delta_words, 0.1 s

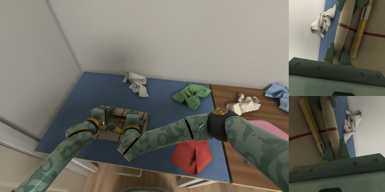R -57 550 322, -7 47 88, 8 -88 48, 17. L -154 549 339, 34 49 80, -8 87 -49, 17. Base. Head 0 52. Camera 1382, 0 79 62, 100 0 0

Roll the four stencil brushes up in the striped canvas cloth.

R up 1 tipaway 5 close 6 L up 2 tipaway 5 ccw 1 tipright 1 close 5 B500500500
